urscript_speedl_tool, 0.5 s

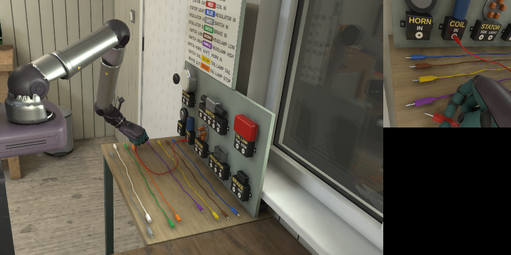R -179 726 1492, 15 93 35, 96 -5 -28, 0, tips 18 34 107, 19 55 109, 7 44 67, -9 40 59, -21 39 54. Base. Camera 742, 3 39 92, 100 -7 0

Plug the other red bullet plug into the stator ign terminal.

speedl(in_tool([0.004, -0.001, -0.018, 0.00, 0.00, 0.00]), a=5)
rq_move(254)
set_thumb([-0.002, -0.002, 0.001])
set_index([0.000, 0.000, 0.000])
set_middle([0.000, 0.000, 0.003])
set_ring([-0.002, 0.001, 0.002])
set_little([-0.002, 0.000, 0.001])
set_base([0.000, 0.000, 0.000])
